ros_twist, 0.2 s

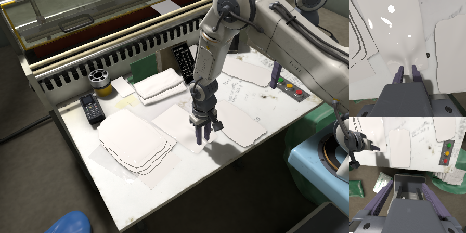R 554 67 264, 0 0 -100, 0 -100 0, 80. L 662 273 20, 0 0 -100, 0 -100 0, 22. Camera 193 632 798, 59 -32 -74, -54 -84 -6

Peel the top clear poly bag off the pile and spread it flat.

right_twist: {linear: {x: 0.000, y: 0.000, z: 0.000}, angular: {x: 0.00, y: 0.00, z: 0.00}}
right_gripper: {position: 0.080}
left_twist: {linear: {x: 0.001, y: 0.000, z: -0.022}, angular: {x: 0.00, y: 0.00, z: 0.00}}
left_gripper: {position: 0.022}
